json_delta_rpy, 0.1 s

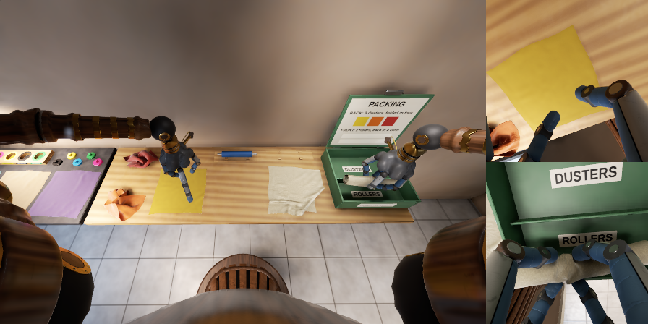R 495 -572 147, 0 5 -100, -77 -64 -3, 40, tips 0 -32 177, 30 -6 177, -5 28 176, -32 8 177. L 541 262 138, 0 0 -100, 34 -94 0, 40, tips 0 30 179, 146 0 157, 0 -29 179, -146 0 157. Base. Head 0 56. Camera 107 -2 872, 56 0 -83, 0 -100 0

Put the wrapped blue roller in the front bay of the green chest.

{"right": {"position": {"x": 0.4, "y": -5.7, "z": -1.5}, "grip": 0.13}, "left": {"grip": 0.21}}
